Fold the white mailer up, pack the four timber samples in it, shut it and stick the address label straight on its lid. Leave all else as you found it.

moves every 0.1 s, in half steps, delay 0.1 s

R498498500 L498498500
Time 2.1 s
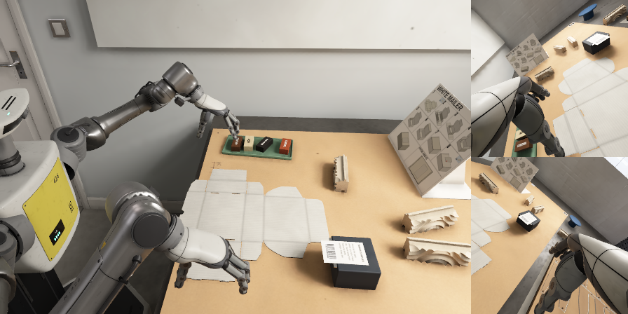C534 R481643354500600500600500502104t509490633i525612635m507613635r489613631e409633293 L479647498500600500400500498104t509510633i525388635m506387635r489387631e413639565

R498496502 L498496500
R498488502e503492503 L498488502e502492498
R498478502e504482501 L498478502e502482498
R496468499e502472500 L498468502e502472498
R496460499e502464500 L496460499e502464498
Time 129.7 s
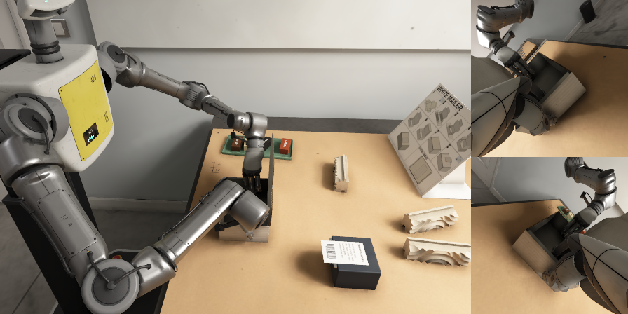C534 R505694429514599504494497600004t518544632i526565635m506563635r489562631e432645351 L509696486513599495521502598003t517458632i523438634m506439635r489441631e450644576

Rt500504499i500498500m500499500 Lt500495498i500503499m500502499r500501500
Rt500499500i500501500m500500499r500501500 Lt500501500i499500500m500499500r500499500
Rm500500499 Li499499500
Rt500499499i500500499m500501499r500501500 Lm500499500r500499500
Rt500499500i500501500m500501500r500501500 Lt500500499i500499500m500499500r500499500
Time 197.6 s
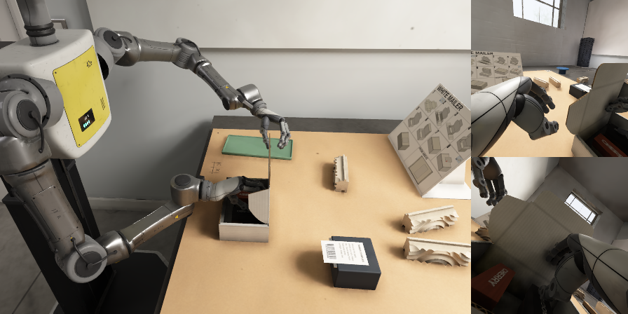C534 R510680450575566493566425495051t513519634i525585636m507586635r489586631e393674393 L532662504496571430408525530025t515470634i525428636m506428636r489428632e447603599

R498514498 L511500463500500498500
R500510500500500502500t499493500 L498502478
R500508500t498490501 L497500492
Rt498488501 L500500496
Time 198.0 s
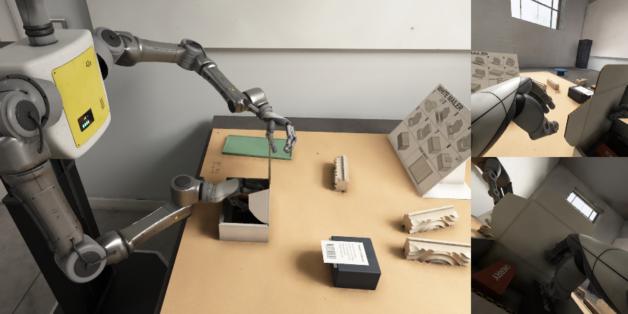C534 R510681450574567493566426495046t514524633i525585636m507586635r489586631e393674394 L534663500497571429408525530025t515470634i525428636m506428636r489428632e447608596

Rt498486501
Rt497485501
Rt497483501
Rt497481501 L500498496
Rt497480501
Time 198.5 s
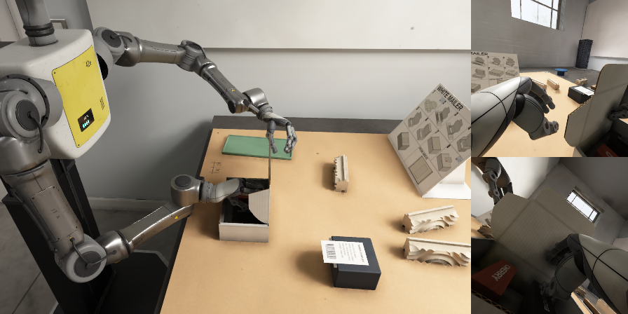C534 R510681450574567493567426495046t514523633i525585636m507586635r489586631e393674394 L534663499497571429408526530025t515470634i525428636m506428636r489428632e447609596

Rt497479500
Rt496478500
Rt496477500
Rt496476500
Rt496474500 L493498491500500502500
R498514498t496473499 L488500481501500506500
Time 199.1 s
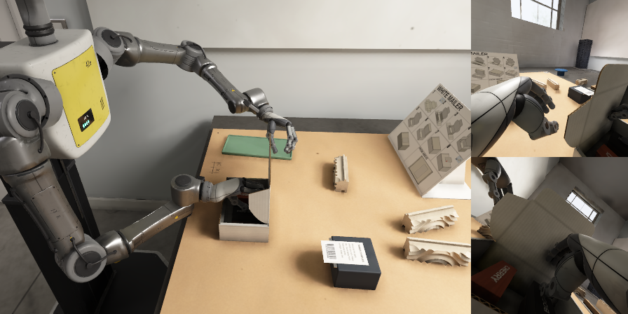C534 R510680450574567493566425495048t514521634i525585636m507585635r489586631e393674394 L534663499496571429408525530025t515470634i525428636m506428636r489428632e447610595

R498516498t496473499 L478502480501500508500
Rt496472499 L469498487
Rt495470499 L461500493500498504500
Rt495469498 L461500493501494506500t500501500
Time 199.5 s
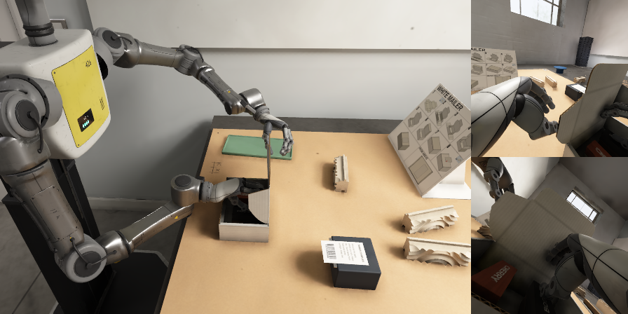C534 R510681450574567493566425494047t514522634i525585636m507585635r489586631e393674394 L528663496494571430407521529025t515469634i525428636m506428636r489428632e443615596

L463500485501490512500
Rt495469497 L464500479502484518500
Rt496471498m500502501 L469498473502480520500t499503501
Rt496474498 L479496468500480518500
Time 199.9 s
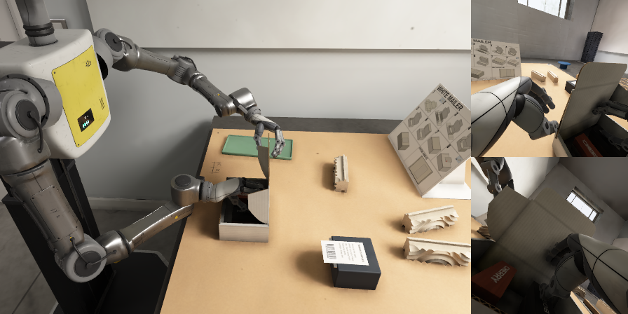C534 R510680450574567493566425494048t514521633i525585636m507584635r489586631e393674394 L521663493494571430402510519025t515469634i525428636m506428636r489428632e436627595

Rt496476498 L489496463497486514500t499503501
Rt497478499m500502500 L494494458492496505500
Rt497480499 L498494460487508491500
Rt497482499m500500499 L500492460484520477500
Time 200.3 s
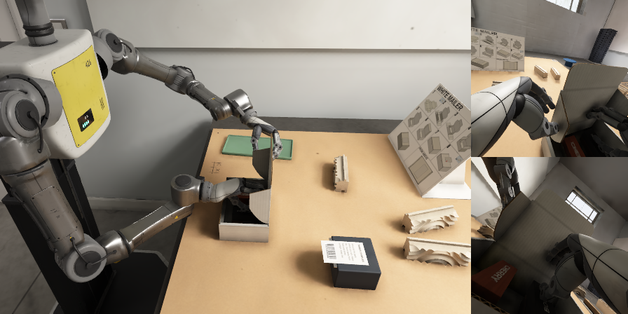C534 R510681450574567493567426495048t514522632i525585636m507587636r489586631e393674394 L520662486494567426402508515030t515473635i525427636m506428636r489428632e435633590

Rt497483499 L499492462483530467500
Rt497483500m500499500 L499492466484534461500t501497499
Rt497483500 L500494478489526467500i500502499
Lt501496499
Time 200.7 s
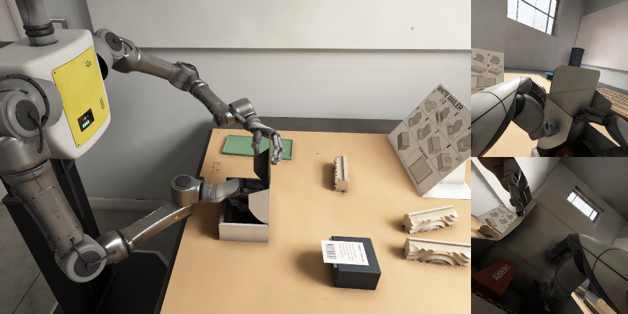C534 R510681450574567493567426495047t514522630i525585636m507586635r489586631e393674394 L520661480493561421412533534030t515474635i525427636m506428636r489428632e442626591

L498498496498502496500
Lt501495499
Lt501494499i500503500
L500498496500498502500t500498500i501500500m500504500r500504500
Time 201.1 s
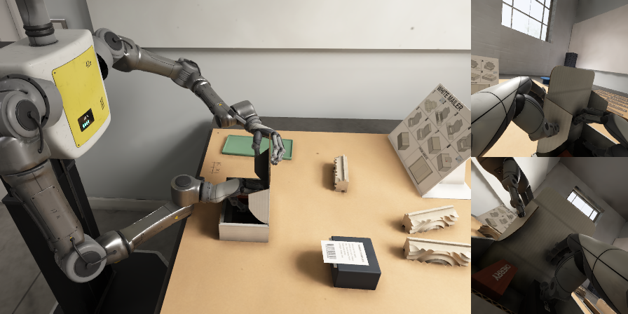C534 R510681450574567493567426495047t514522630i525585636m507585635r489586631e393674394 L520661479493560421413535534029t515473634i525427635m506428636r489428632e442625591

L499498494501496506500m500506500r500506500
L499498492501494508500m500506500r500506500
L499500492501494510500m500506500r500506500
L499502494501494510500i499500500m500506500r500506500
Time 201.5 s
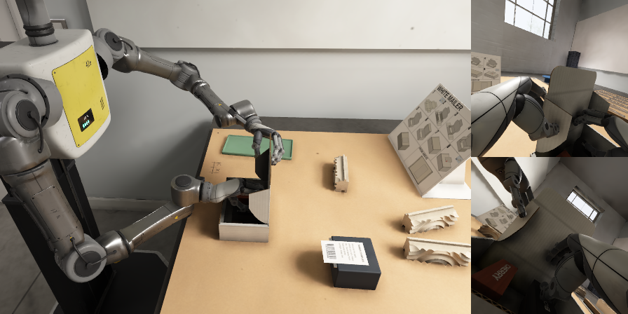C534 R510681450574567493567426495047t514522630i525585636m507586635r489586631e393674394 L520661479493560421410531531027t515474635i526427635m506435636r489435632e441629590

L499500494501492510500t501495499i499501500m500501499r500502500
L499502494501492510500t501489498i499504499m500502498
L499502494501492508500t502484496i499507498m500503497
L501500494501492508500t501485496i499507498m500505498
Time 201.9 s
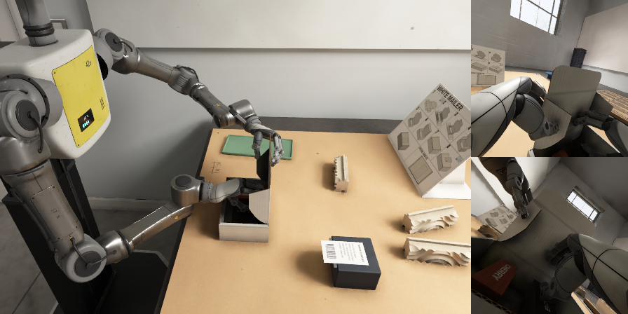C534 R510681450574567493567426495047t514522630i525585636m507586635r489586631e393674394 L520661478493560420407525527019t515468634i524430635m507436635r489437632e439633588

L499500494501492510500t500488497i500506499m500506498
L500502496501492510500t499492498i500505499
L500502496503492510500t499494498i500504499m500505498r500501500
Lt499494498i500504499m499506498r500502500
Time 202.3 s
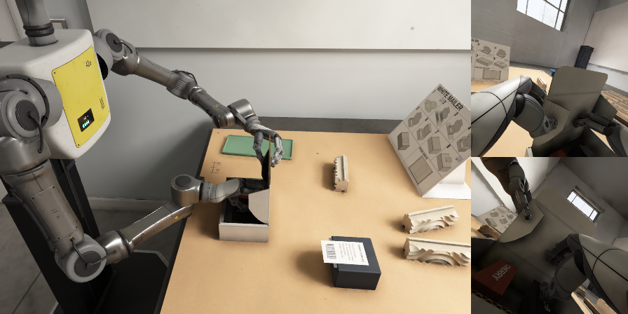C534 R510681450574567493567426495047t514522630i525585636m507585635r489586631e393674394 L521661478493560420404518522010t517462632i524434634m507439634r489437632e437637586

L498502496500498504500t498494499
Rm500501500 Lt498494499
Lt498494499m500505499
Lt498494498i499503500r500501500
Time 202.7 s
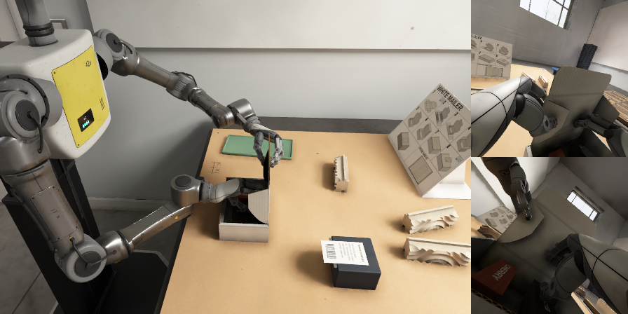C534 R510681450574567493567426495047t514522630i525585636m507585635r489586631e393674394 L521661477493560420404517521007t517461633i525436633m506440634r489439632e437637585

Lt497494498m500506499r500502500
Rm500502500 L498500498t498495499m500505499r500501500
L498500502502496504500t499498499i500501499m500502499
L499502508503494508500t500501500i501499499m500499499r500498500
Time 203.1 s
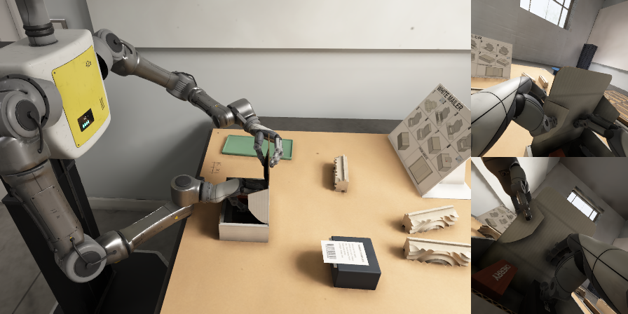C534 R510681450574567493567426495047t514522630i525585636m507585635r489586631e393674394 L521661478493560421403516520007t517461633i524436634m506440635r489440632e437638585

Rm500503500 L495502516505492510500i501498500
L492502525507492509500t500501500m500500499r500498500
L491500531511492509500i500499500m500501499r500498500
L493498535515490511500t500501500i500498500m500500499r500497500
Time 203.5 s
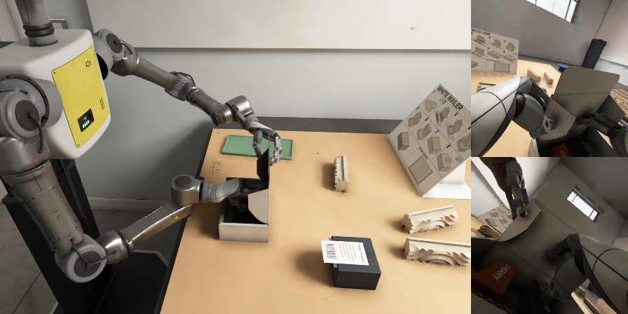C534 R510681450574567493567426494047t514522630i525585636m507585635r489586631e393674394 L520662483493564423401508515015t516464633i525432634m507434636r489438632e435637587

Rm499503501 L496498545515492507500t499506500i499494500m499496498r500492500
Rm499504501 L497498553510498503500t499508500i499492500m499491499r500490500
Rm500503501 L497498555t499506500i499493500m500492500r500491500
Rm500501500 L496498549502500500500t499503501i500497501
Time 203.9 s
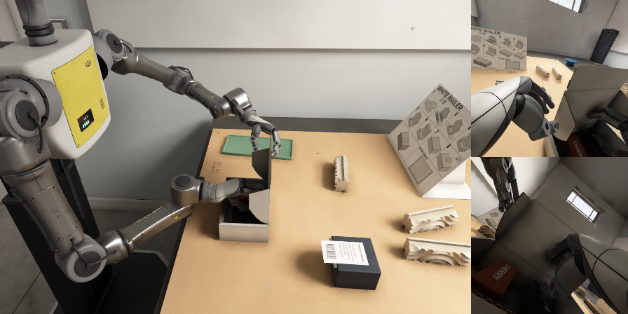C534 R510681450574567493567426495048t514522630i525585636m506588636r489586631e393674394 L519662493494569428401504512029t515471633i524424635m506427634r489427632e433631594

Rm501500500 L495498531i501501501m501499501
Rm500499500 Lt500501501i501503501
Li500503500
Rm500498500
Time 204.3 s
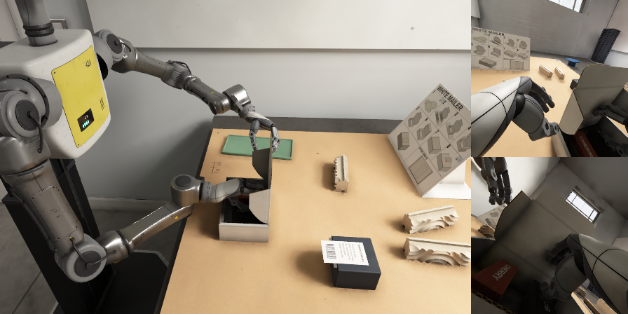C534 R510681450574567493567426495048t514522630i525585636m506587636r489586631e393674394 L519662497494569428401504512031t515472634i525425636m507426635r489425632e431629597

R500508498t497483502i500498500r500499500 L502500500t500501500i500500499m500499500
R498498498500500496500t498491504i500495500m500495500r500495500 L523502506497502506500t499504500i500496500m500496500r500496499
R496484498499500494500t499496504i500492500m500492500r500492500 L547508512491506513500t499508500i500492500m500492500r500492499
R494472499499500492500t500501502i500490500m500490500r500490500 L574512519486504523500t498510500i500490501m500490500r500490500
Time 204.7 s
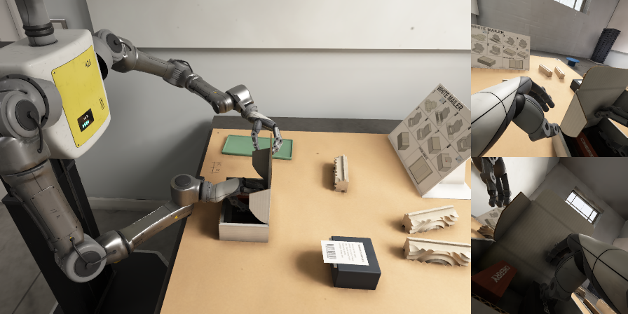C534 R510680450575566493566425495046t513519634i525581636m506582636r489581631e393674394 L523663499489567426401500514039t514476634i525422635m507422635r489421631e436624597

R492464499501500494500t501507501i500494500m500490500r500490500 L588514522483500532500t498511499i500489500m500489500r500489500e579454467
R472456501506496501500t502510500i500494500m500494500r500495500 L573508505488490541500t498511500i500489500m500489500r500489500
R450448503511490511500t500501500i500498500m500499500r500496500e473502488 L538506478497480551500t498511500i500489500m500490500r500489500
R440432505516486521500t500505499i500494499m500497499e479500488 L513506463505472556500t498511500i500490500m500490500r500490500
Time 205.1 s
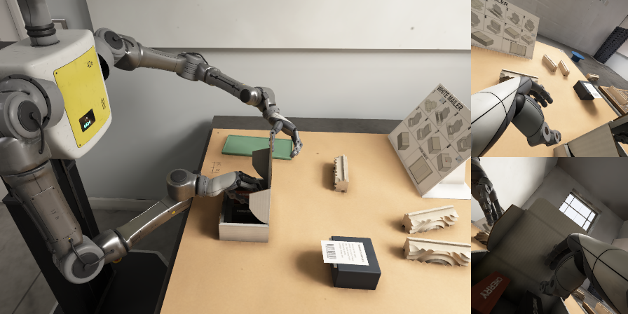C534 R505671451574567498567426494031t514526634i525572636m506573636r489572631e389675393 L538666499476554419405472509067t512490634i525408636m507408636r489407631e450617589

R442418507520486526500t500502500i500498500m500498500r500499500e498500498 L500506454509468557500t498510500i500490500m500490500r500490500
R461406514523486530500t500502500m500499500e544492500 L496508454511466557500t498510500i500490500m500489500r500490500
R484400520523486534500t500506499i500497500m500498500e596480495 L496508452511468557500t498510499i500492500m500489499r500490500
R498398524523486536500t500502500i500501500m500499500e634462492 L496508454511468557500t499507499i500493500m500492500r500492500
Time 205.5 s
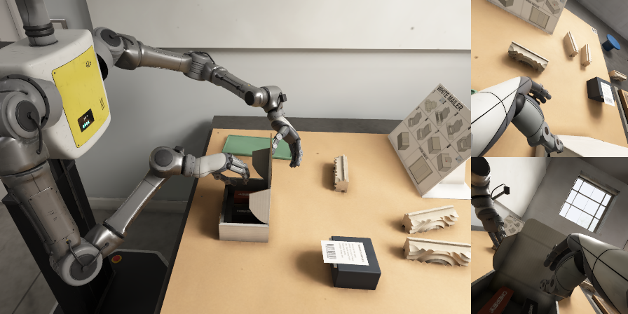C534 R496653454557580517582443491025t515529634i525569636m506571635r489571631e397673391 L537667490474548416425435486094t510504634i525394636m507394635r489394632e459614581

R502396524523488536500t500502500i500501500m501500500e646448499 L496506452511468557500
R518402526519490536500m500501500e652434510 L494506452511468557500i500498500
R541412530518492539500e656416514 L491504451511470557500
R565430534514494539500e644406513 L489512449509474551500
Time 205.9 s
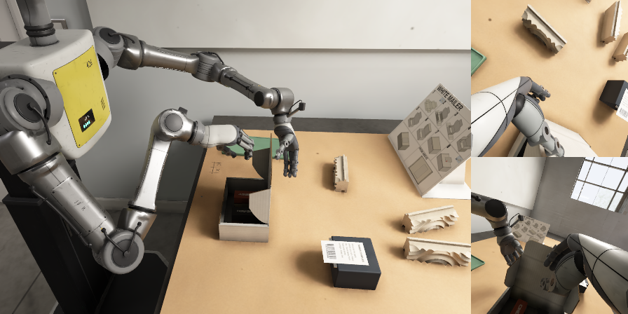C534 R500634461533588534594469491024t515530634i525570636m506571635r489571631e427660392 L537669480474543414464413467102t509508633i525390636m507390636r489389632e468612569

R583446535511498535500e626402513 L485520443504480546500
R587458532509500531500e605404506 L481528446501490530500
R579464529507500528500e585412508 L480530452497500512500
R554484519506500520500e547446510 L478528460494506503500
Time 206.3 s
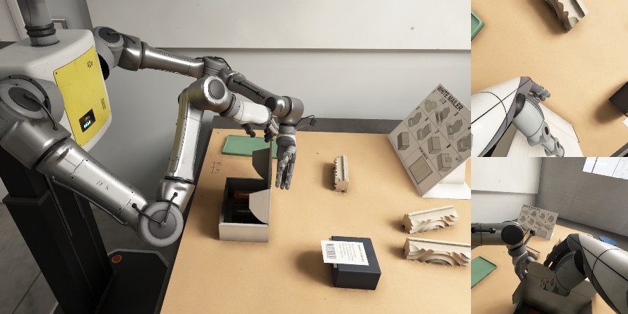C534 R516625468510591540599493491024t515530634i525570636m506571635r489571631e451640394 L534674469472538412488407464102t509508633i525390636m507390636r489389632e472614558

R529510509505500510500 L481526466494508501500
R510520501 L486516477496506498500
hold
hold
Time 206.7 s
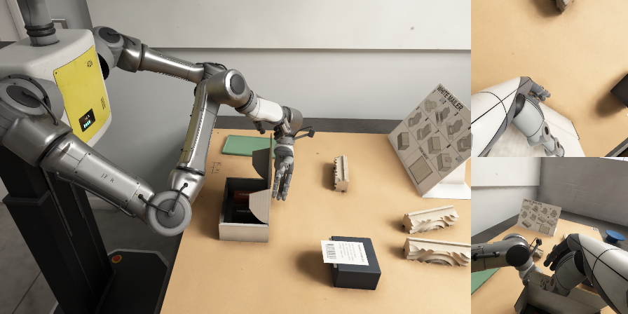C534 R520627470505591542600498491024t515530634i525570636m506571635r489571631e452638395 L531678464469535412486406468102t509508633i525390636m507390636r489389632e472617555

hold
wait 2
L498498498
R498498496
hold
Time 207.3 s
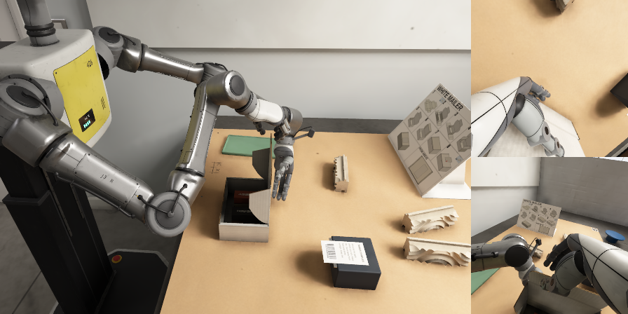C534 R520627470506591542600498491024t515530634i525570636m506571635r489571631e452639395 L531678464469535412486406468102t509508633i525390636m507390636r489389632e472617555

hold
hold
R498510498 L496498500500498504500
R498522498 L494498501501498506500
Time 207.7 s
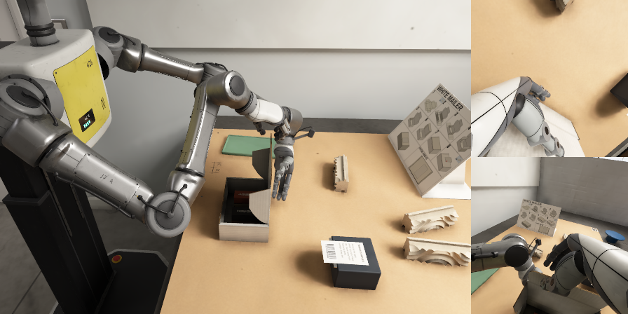C534 R520628469506591542600498491024t515530634i525570636m506571635r489571631e451639395 L531678464469535411487406468102t509508633i525390636m507390636r489389632e472617554

R500528498500500502500 L494498499501496508500
R500528498 L494498499503496508500
R498526498 L494498499503498508500
R498524498 L494496501503498506500
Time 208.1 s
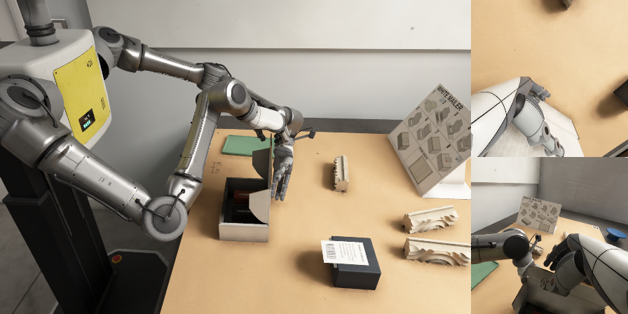C534 R521634469505591542600499491024t515530634i525570636m506571635r489571631e449642394 L530678464469534411494406466102t509508633i525390636m507390636r489389632e472617554

R498514498 L496496500500498504500
R498504498
L498498498
hold
Rt500502500i500498500m500498500r500498500
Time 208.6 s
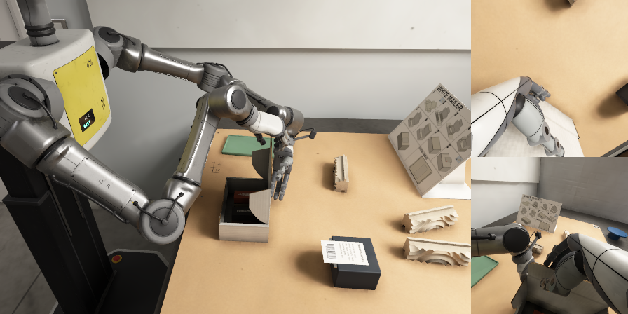C534 R521636469505591542600499491024t515530634i525570636m506571635r489571631e448643394 L530678465469533411496406466102t509508633i525390636m507390636r489389632e473617553

Rt501505500i500495500m500495500r500495500
Ri500495500m500495500r500495500
Rt501504500i500494500m500495500r500495500
Rt501504500i500494500m500495500r500495500
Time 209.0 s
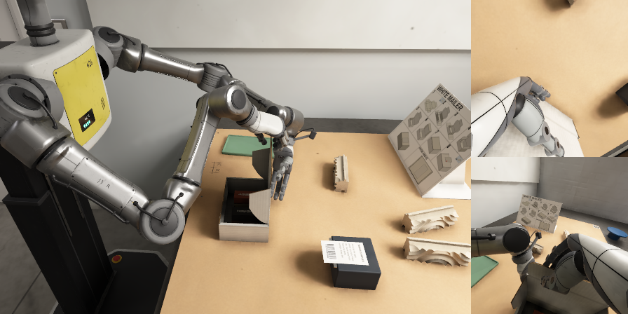C534 R521636469505591542600499491014t516535634i525565636m506565635r489566631e448643394 L530678464469533411496406466102t509508633i525390636m507390636r489389632e473617553

Rt501504500i500494500m500495500r500495500
Rt501504500i500494500m500495500r500495500
Rt501504501i500494500m500495500r500495500
Rt501504500m500495499r500495500
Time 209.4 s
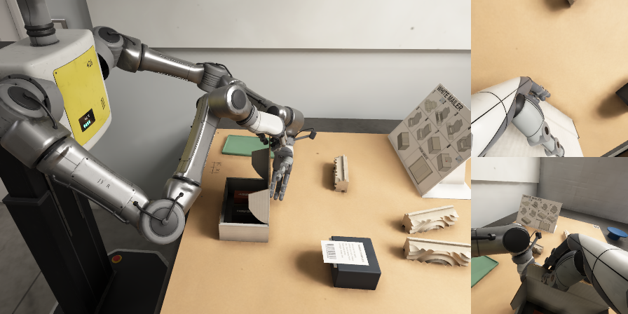C534 R521636469505591542600499491002t517540635i525558636m506559636r489560632e448643394 L530678464469533411496406466102t509508633i525390636m507390636r489389632e473617553

Rt501505500m500496500r500496500
Rt501511496i498492497m500498499r500494500
Rt502523490i497486494m500495497r500496498
Rt504532484i496482491m500492495r500494497
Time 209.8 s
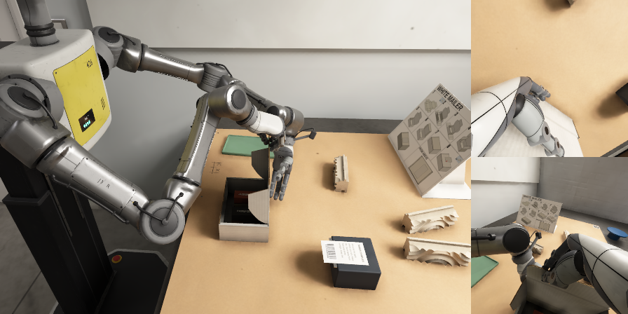C534 R521636469505591542600499491000t517541635i525555636m506556635r489556632e448643394 L530678464469533411496406466102t509508633i525390636m507390636r489389632e473617553

Rt504531485r500494497
Rt504531486i496482492m499492496r500495498
Rt503531486
Rt503531486
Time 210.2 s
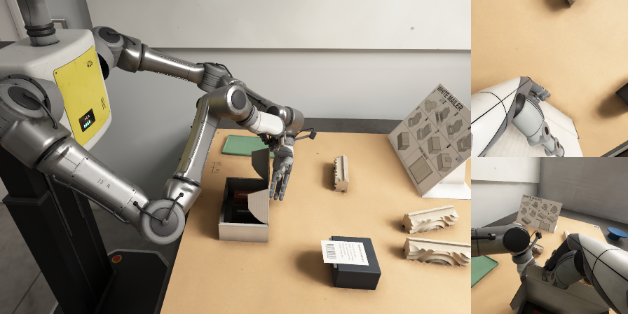C534 R521636469505591542600498491000t517542634i527555636m506556635r488556632e448643394 L530678464469533411496406466102t509508633i525390636m507390636r489389632e473617553

Rt503531485i494483492
Rt503531486i493484493m500493497
Rt503532485i495483492
Rt503531485i500481491
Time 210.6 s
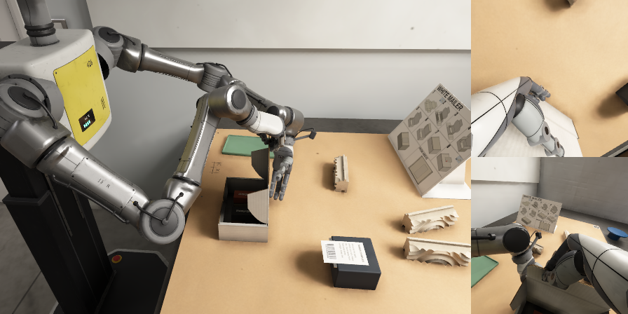C534 R521636469505591542600498491000t517542634i519555635m507556635r488556632e448643394 L530678465469533411496406466102t509508633i525390636m507390636r489389632e473617553

Rt503531485
Rt503531485i499482492m499493496
Rt503531485i497483492
Rt503531485r500495498
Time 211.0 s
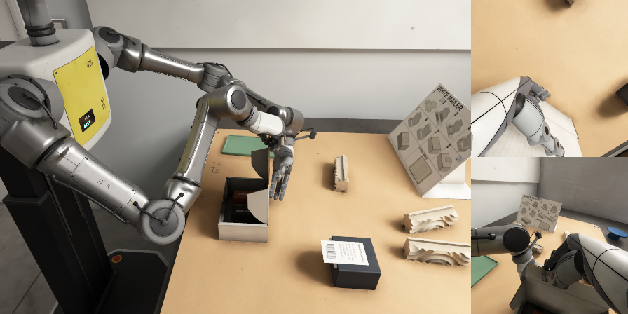C534 R521636469505591542600499491000t517542634i524555636m507556635r488556632e448643394 L530678464469533411496406466102t509508633i525390636m507390636r489389632e473617553

Rt503531485
R498496498t502531485 L496498500
Rt502531485r501494497
Rt502531485
Rt502531485
Rt502531485r500495498
R492498501499500486500t502531485
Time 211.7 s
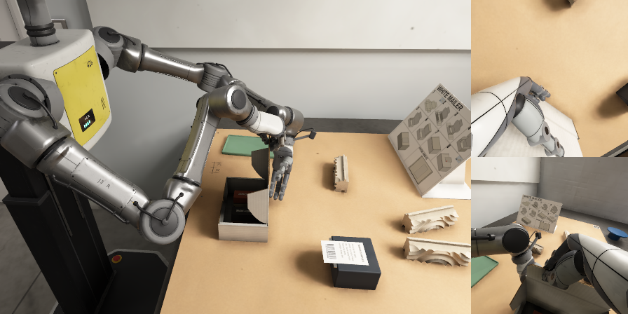C534 R521636469505591542600498491000t517542634i523555636m507556635r489556631e448643394 L530678465469533411496406466102t509508633i525390636m507390636r489389632e472617554

R482498502495502462500t502531485
R474500500489502445500t502530486
R472502501486502437500t502530486e447542469
R472506503486504435500t501529486e443544473
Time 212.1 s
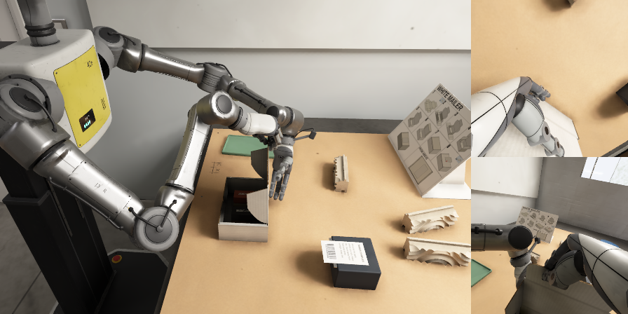C534 R519636469531588536595470491000t517543634i523556636m507556635r489555631e439650389 L530678465469533411496406466102t509508633i525390636m507390636r489389632e472617554

R470510505484506437500t501529486i497480491r500495498e442544481
R468512507484508439500t501528487e441542489
R468516507485508441500t501528487m499492496e443536491 Lr499500500
R468520507485510443500t501528487i495480491r500494497e449530493
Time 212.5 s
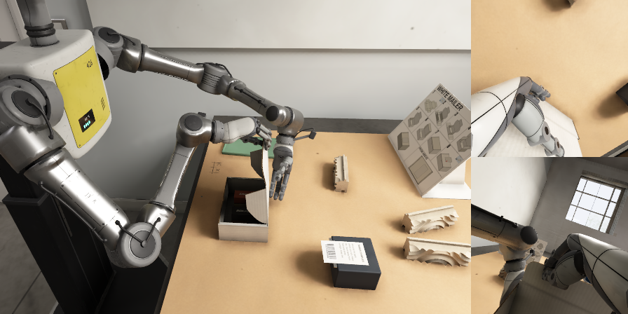C534 R514637470568569525572431493000t517543634i526557636m507556635r489555632e427659387 L530678465469533411496406466102t509508633i525390636m507390636r489389631e473617553

R470526505485512447500t501528487i495482492e459524494
R474532504486512453500t501528487i495479491
R478536504488512459500t500527487
R484540503489512467500t500527488
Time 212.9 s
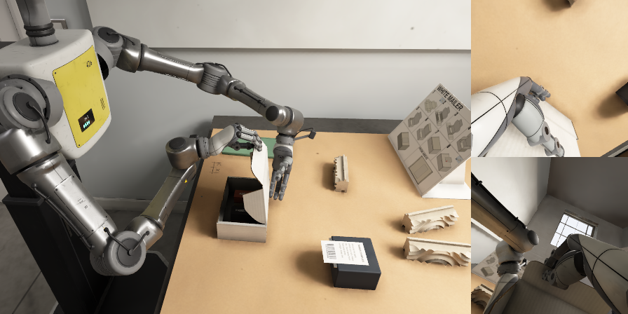C534 R509640470590542513543410496000t518544633i526558637m506557636r488556632e420663386 L530678465469533411495406466102t509508633i525390636m507390636r489389631e473617553

R490542503492510475500t500526488r501492496
R494536501495508484500t500526488 Lr499501500
Rt500527488i495481491
Rt500527488m500491495
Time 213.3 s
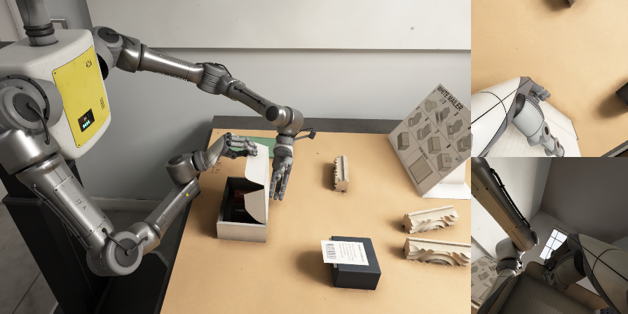C534 R507646471596527506527404498000t517543634i526556636m506557636r489557632e419664388 L530678465469534411495406466102t509508633i525390636m507390636r489389631e473617553

Rt500528487i496481491
Rt500528487i500479490
R496508498500504504500t499514495i500489496m500495498r500496498 L494496501499500494500r498500500
R484518501499508506500t500501500i495500500m499500500r500501500 L490496501499502484500
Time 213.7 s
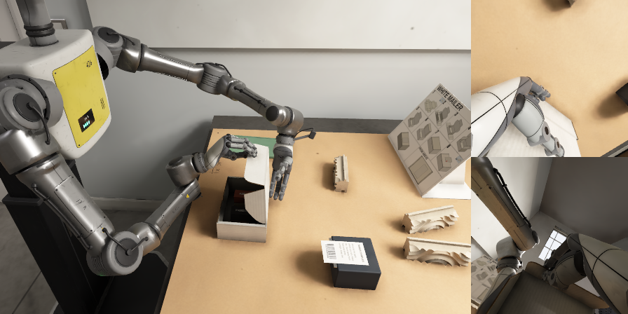C534 R507646471596527506527404498000t517543634i525556636m506557635r489556632e419664388 L530678465469534411495406466102t509508633i525390636m507390636r489389631e472617554

R480524502499508510500t500499500i496501500m499500500 L488496503496504482500
R486528501501504512500m499500500 L490498501497502490500
R494528501501502510500t500500499i499500499m500500499r500500499 L494498501500500496500
R494530501501502510500t500500499i499500499m500500499r500500499 L496498498500500496500r499499500
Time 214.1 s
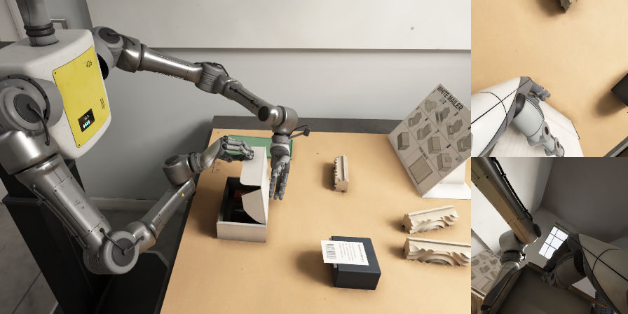C534 R503651472594533502533406497004t517539635i520560637m506560637r489560633e414667391 L528677465471535411485406468102t509508633i525390636m507390636r488390631e470618558

R484530503501500512500t500498499i499503499m500502499r500504499 L490500499497502488500
R472532507501500512500t499495499i501510499m501504498r500508499 L484500501496504476500
R463534507501500514500t499491499i503513498m501507497r500508499e474512504 L478500504495506466500
R456538506501500514500t498488500i504514498m501507497r500512498 L474498504495506462500r500499499
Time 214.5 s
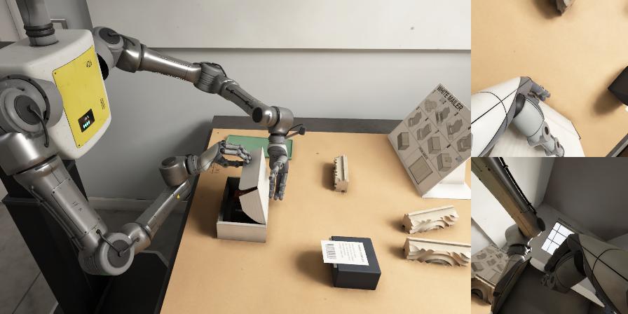C534 R499657473592539502539408497018t516535634i520567636m506571637r489568632e410669392 L526678465474537411473409470102t509508633i525390636m507390636r488389631e466620564

R454542506501500516500t499492500i503507500m501506497r500510497 L474500502495506462500
R452546504501500516500t500498500i502501501r500509498 L476502502495508464500
R456548506501500516500r500501501 L476506502495510466500
R462552505501502516500t500501501m500499501r500497502 L474508504493512467500r500500501
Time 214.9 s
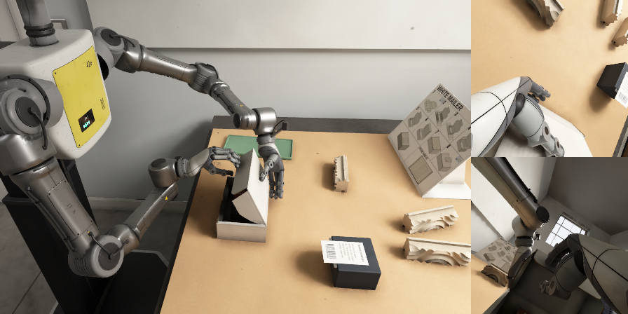C534 R489665474588548503548412496036t515526634i524576635m507579633r489580630e401672392 L522678466479540411448418475102t509508633i525390636m507390636r489389630e460624572

R470550505501502516500m499497501 L476508506491512471500t500501500
R478546504501500516500m499497501r500496500e480506506 L479510508492510475500e470520523
R486534503501500514500m499497501r500497500e490502503 L484508503492508481500
R494520501m500498502r500498500 Lr498501500
